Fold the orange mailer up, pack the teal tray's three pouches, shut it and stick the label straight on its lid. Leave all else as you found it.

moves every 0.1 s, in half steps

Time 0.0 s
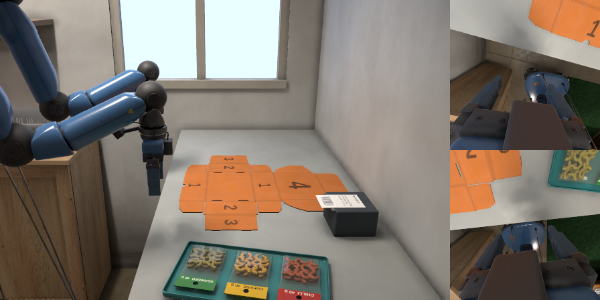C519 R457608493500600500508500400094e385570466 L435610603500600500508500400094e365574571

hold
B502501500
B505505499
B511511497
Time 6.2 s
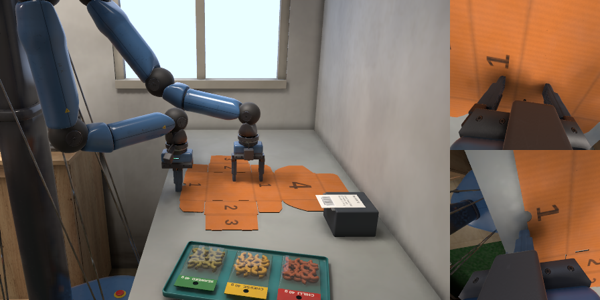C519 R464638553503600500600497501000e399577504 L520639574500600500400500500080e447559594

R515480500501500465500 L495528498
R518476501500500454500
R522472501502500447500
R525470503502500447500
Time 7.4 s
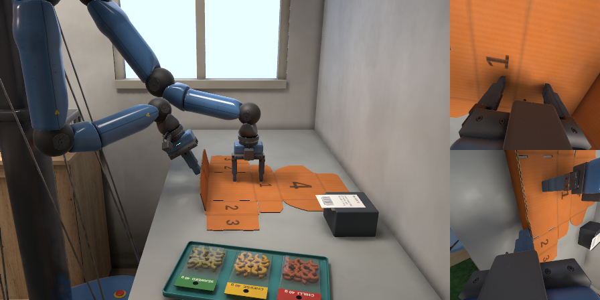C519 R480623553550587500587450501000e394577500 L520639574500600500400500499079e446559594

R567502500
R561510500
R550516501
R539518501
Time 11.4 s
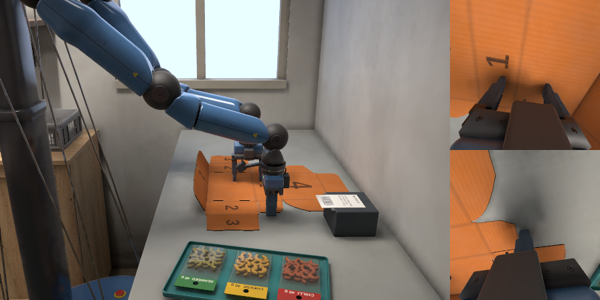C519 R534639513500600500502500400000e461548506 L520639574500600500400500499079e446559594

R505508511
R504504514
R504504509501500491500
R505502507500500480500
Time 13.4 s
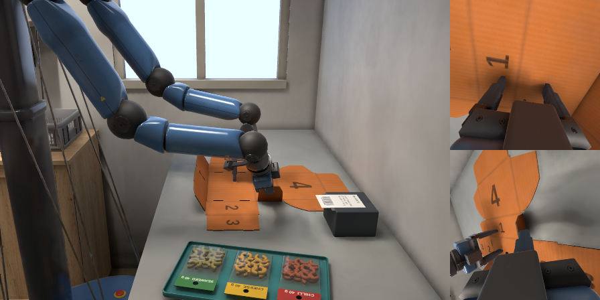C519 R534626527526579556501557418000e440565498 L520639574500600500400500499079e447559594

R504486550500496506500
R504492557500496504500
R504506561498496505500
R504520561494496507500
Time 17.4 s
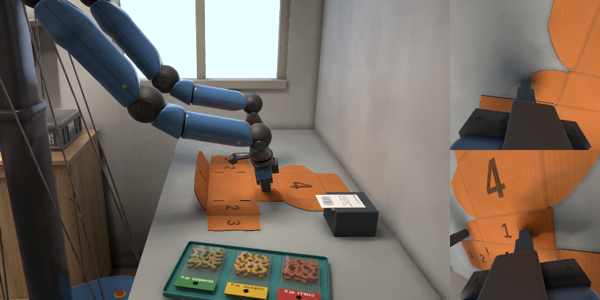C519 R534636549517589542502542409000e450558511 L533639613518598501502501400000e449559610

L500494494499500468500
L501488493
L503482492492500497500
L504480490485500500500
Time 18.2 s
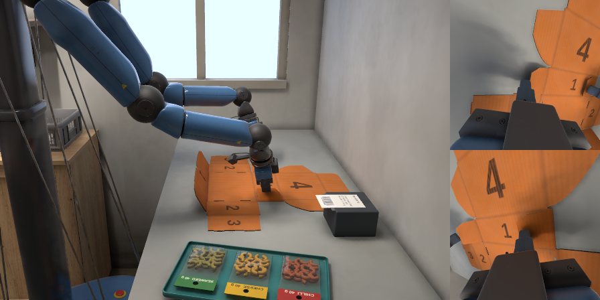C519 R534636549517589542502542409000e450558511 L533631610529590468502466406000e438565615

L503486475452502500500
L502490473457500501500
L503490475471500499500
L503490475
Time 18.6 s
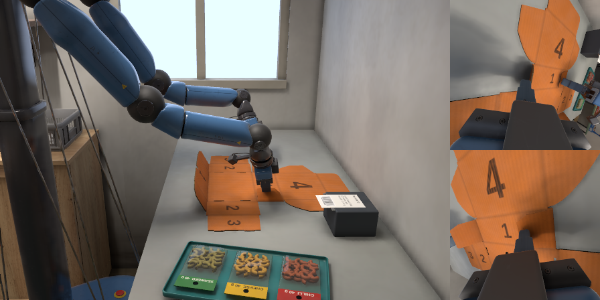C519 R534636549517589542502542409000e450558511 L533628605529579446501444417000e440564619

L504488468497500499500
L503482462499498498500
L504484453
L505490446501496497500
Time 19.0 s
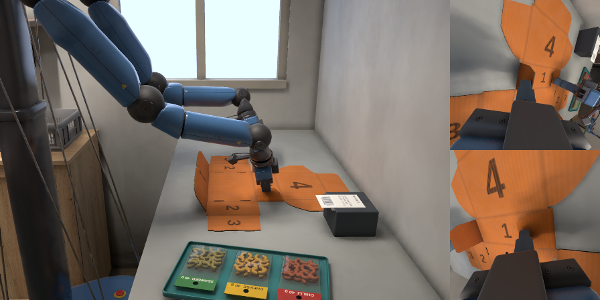C519 R534636549517589542502542409000e450558511 L533624595531578446502443418000e437566616

L505504439502496495500
L504518438505498496500
L503532445510498498500
L502542454516498498500
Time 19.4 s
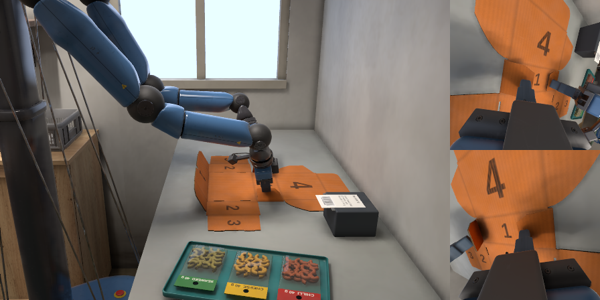C519 R534636549517589542502542409000e450558511 L533628582535581452502448414000e435567610

L501542467516498498500
L503534481514500498500
L501524491511500500500
L498514496507500501500
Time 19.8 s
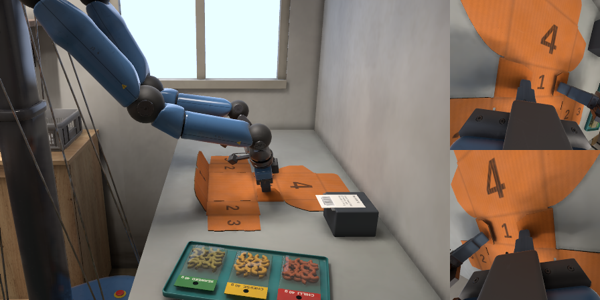C519 R534636549517589542502542409000e450558511 L533635578536585461502457410000e435567606

hold
hold
L502502499
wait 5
R498498496506500500500 L502490506494500500500
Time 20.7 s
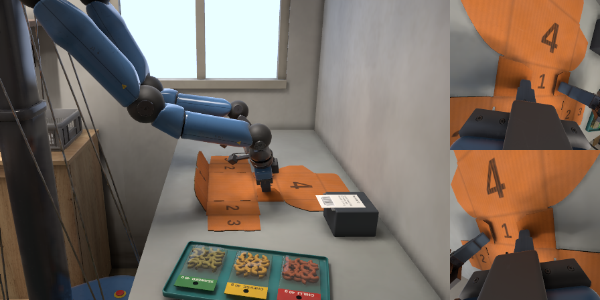C519 R534636549517589542502542409000e450558511 L532635578535585461502458409000e434567606

R502472490513500501500 L503472512487500499500
R504450472519500499500 L502458530479500502500
R501442450524502494500 L499450548476502504500
R498456434518504492500 L498458562482504503500
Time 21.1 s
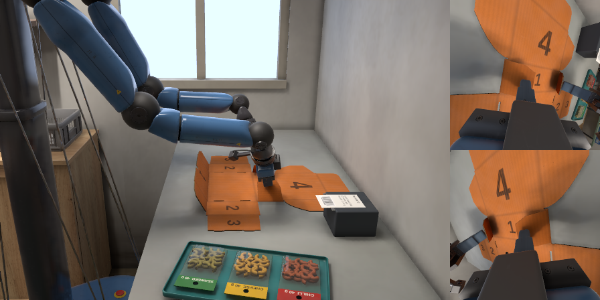C519 R534628543518582554502554416000e446562505 L533627585534579449502446416000e434568611

R500474426510506492536 L497474571493504505536
R493464431498514501500 L491466567501494513500
R484440442491524510500 L483442557507482521500
R457442459485538517500 L459444537512464523500
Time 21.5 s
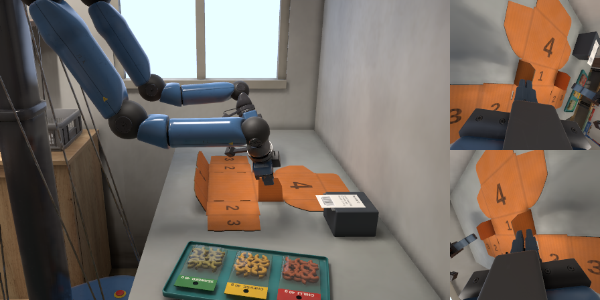C519 R533620529523581553496556417008e439566500 L531619598530580448508444418002e434567615

R427466481481552523500 L432466518516448524500
R407484491478560525500 L409486506518442523500
R401492492477560523500 L404492503518440523500
R401498492481562517500 L404498503519438518500
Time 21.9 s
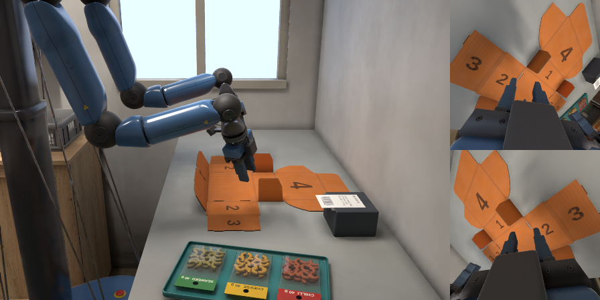C519 R515613524526593527450537422036e421573503 L513612602530592473553461425036e417574611

R404502493482564510500 L404502503516438513500
R406504494487564499500 L404504503512436502500
R408502493490564487500 L408502504511436489500
R410502492492564482500 L409502506510438483500
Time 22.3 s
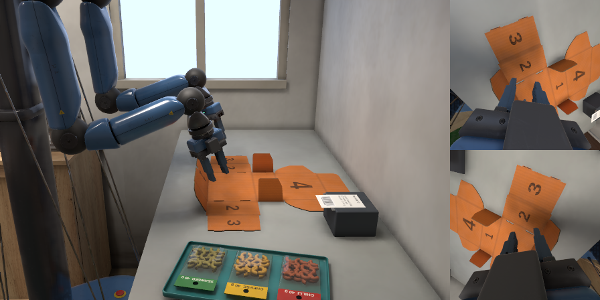C519 R494613522534594503418531452036e398577502 L492613603535594499584468456036e394577609

R413504493493562479500 L411504505507438482500
R428520493496562476500 L426520505503438477500
R447538492499560472500 L444540506502440473500
R469534493500540480500 L467534503500460480500
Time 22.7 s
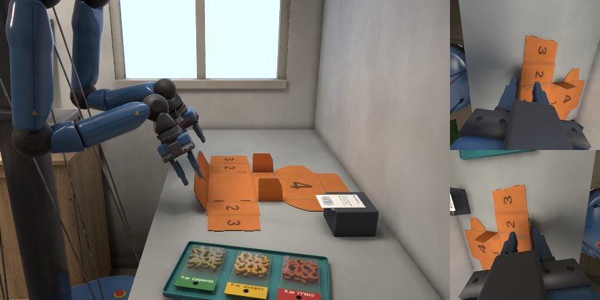C519 R479616521546587483411544487036e381575493 L476616604545587519589456491036e373574616

R488516498501516491500 L487514501501484491500
R500504500
hold
L500500500
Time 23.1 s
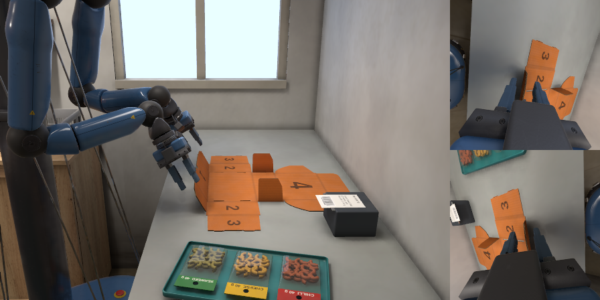C519 R476619520549584477414550498036e380575491 L474619604548584526587450501036e371573618

hold
R498498501 L500500500
R496496500
hold
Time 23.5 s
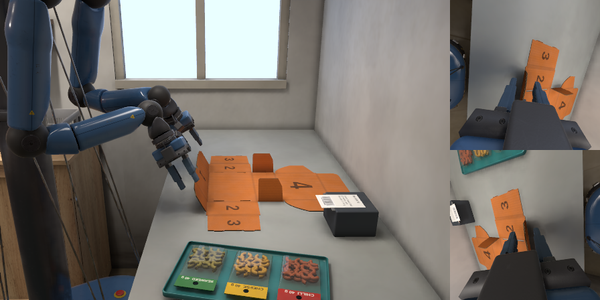C519 R476619520549584477413550498036e380575491 L474619604548584526587450501036e371573618

hold
R500504500 L502504499
R512520502501502502500 L513522501499500503500
R524538501500502504500 L524538501500500504500
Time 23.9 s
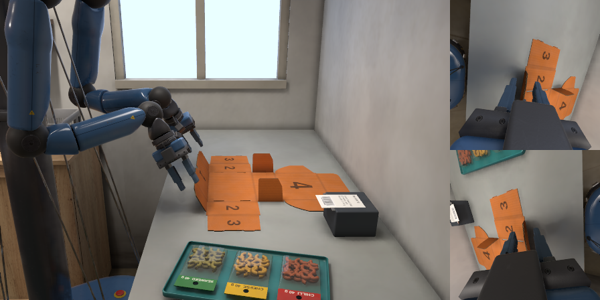C519 R476621520549584477413550498036e380575492 L475621604547584525587451502036e372574617

R526540500 L526540500
R520534500501500502470 L522532500500500500470
R509518501 L511518500500500500500
hold
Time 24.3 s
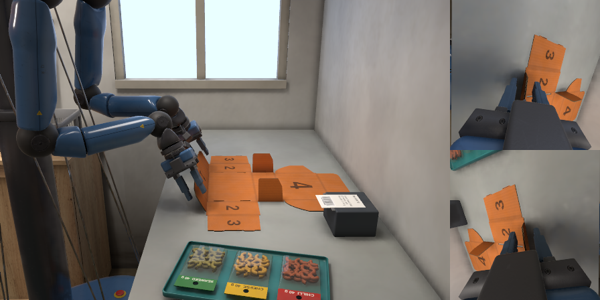C519 R481628520547585477412548499036e384576494 L479628604546585525588452502035e376575615

hold
hold
hold
hold
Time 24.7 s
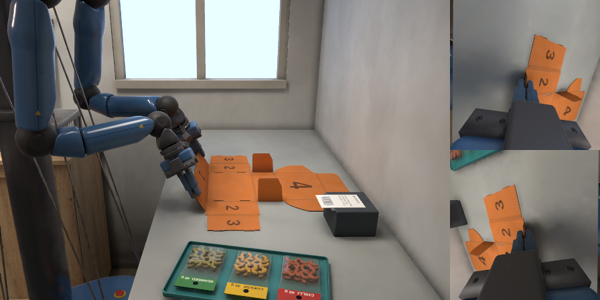C519 R481628520547585477412548499006e384576494 L479628604546585525588452502006e376575615

L500500500500500500497
R504498500496494502497 L503498501503506501500
R519490505482464508500 L518490497516536508500
R536484509467432514504 L536482493533568517500
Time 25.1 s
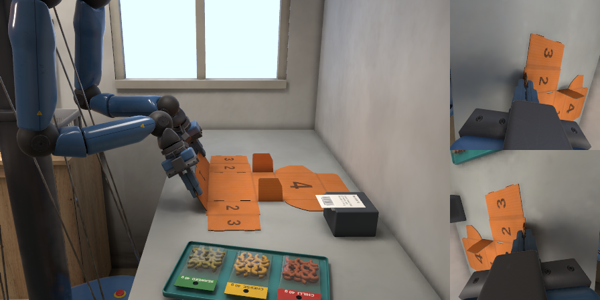C519 R482628520547585477412547492006e385576495 L480628604547585525588453495006e377575614

R546484516462418518500 L546482485536582519500
R546486522465414519500 L545486479536586519500
R540490529467410518500 L541490470532590519500
R534494535470410517500 L537494465529590518500
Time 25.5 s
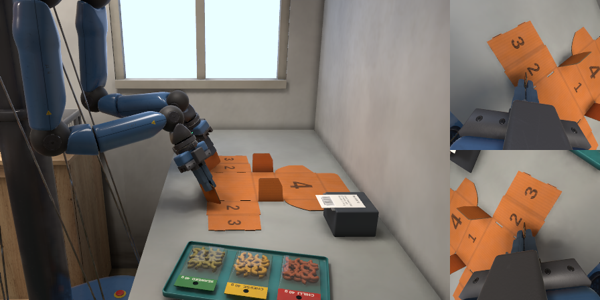C519 R492624525549586485438522425006e391577499 L490624600548586517565478427006e385576611

R525498539472410510500 L527496461529590512500
R515500541473408503500 L517498458528592504500
R505502543474408500500 L506500456526592500500
R496504543474410500500 L499502457524590501500
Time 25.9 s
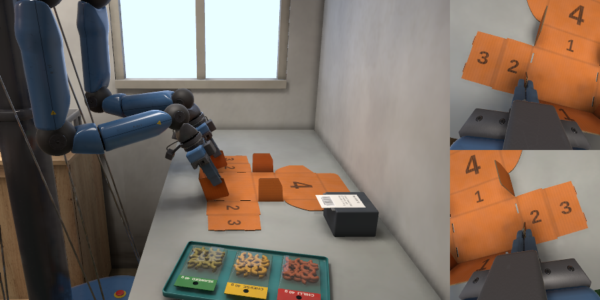C519 R496623532550586498492503400006e393577500 L494623593550586504512498401006e388577610

R489506541474410500500 L491504458525590503500
R484508539475408502500 L487506460526590500500
R476510536475408502500 L481508465526590500500
R472512531474408500500 L473510468525592503500
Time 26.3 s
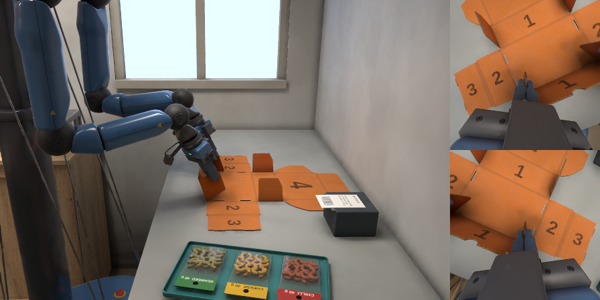C519 R493624542545588516563482425006e393577500 L491624583545588486440519423006e387577610

R466514523474408500500 L469512474525592503500
R466512517477414501500 L468510481524584501500
R477510507486446502500 L479508491515554500500
R487506505494472502504 L490504496504524500504
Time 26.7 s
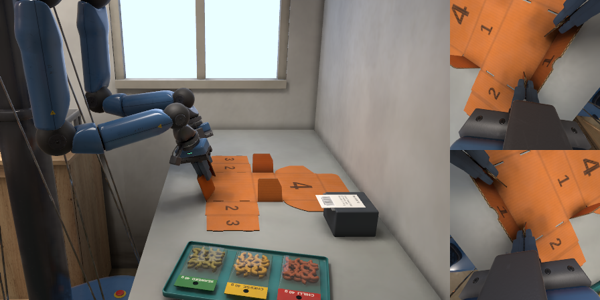C519 R486625546534591523592473471005e393577500 L486626579536591479410528467006e388577610

hold
hold
hold
hold
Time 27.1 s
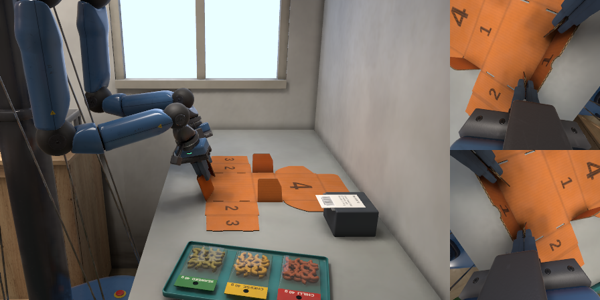C519 R486625546534591523593473474005e393577500 L486626579536591479409528469007e388577610

hold
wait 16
R504506498503500501500 L498502501497504503500
R517502493512534502500 L511498506488470503500
R531498485522572501500 L527494517477432501500
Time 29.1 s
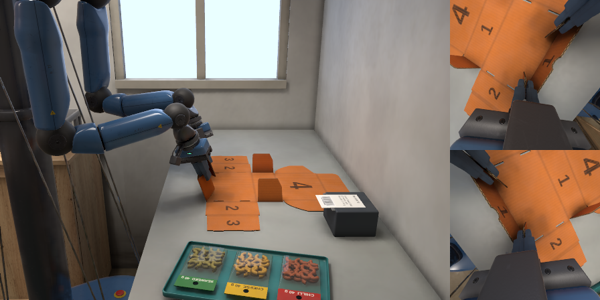C519 R487625546536591523589474463004e394577500 L487625579537591480412526460006e388577610

R535496475529592501500 L534492529471408499500
R531498465529600501500 L533498538470398500500
R524502459529602503500 L524502542468398502509
R515504459528596504525 L516504543472404501525
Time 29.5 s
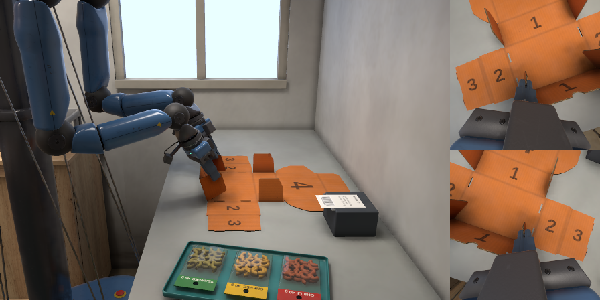C519 R494623540548587513549486414003e393577500 L493623585548587489454514412002e388577610

R506506474516560502500 L507506527483438501500
R500508489505522502500
L503500503
L501498502
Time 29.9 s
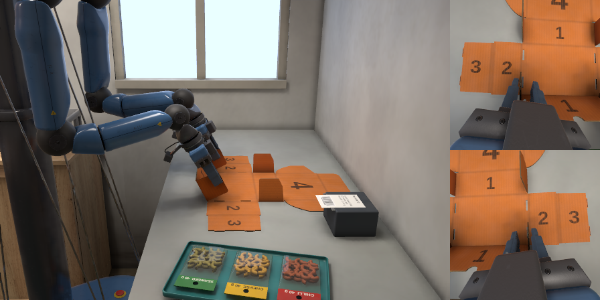C519 R495623536549587504515496401028e394577500 L494623589550587497488504401027e388577610

hold
R496492502500498500508 L498492501502500499540
R483454507496492500500 L501458502503508503540
R470420512490482502500 L507430501507518506540
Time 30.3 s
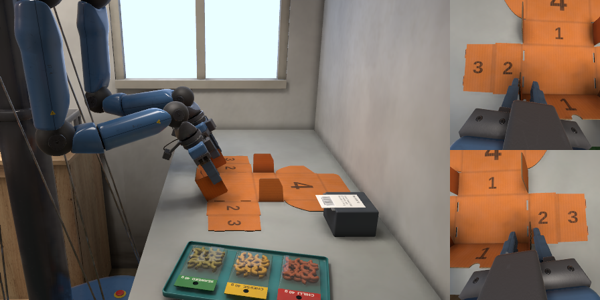C519 R495621536549587505517496401036e393577500 L494622590549587498487505401027e388577610

R469432524483464505500 L531450502515538509540
R473462535474446506500 L556488500522558512540
R477480538470436506500 L572506500523566514540
R479490539471436508500 L574508500523566514540
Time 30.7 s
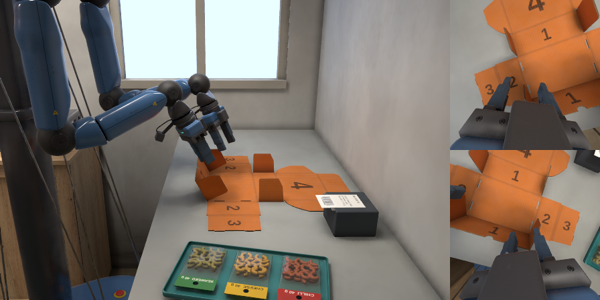C519 R487608543544589506552480417036e395577501 L505614590539592493449515416066e405576607

R479500539471436508500 L570508501525566513528
R477506538471436508500 L569506504525566513500
R474514537470436506500 L568504502525566513500
R475520534470436506500 L568504502525566513500
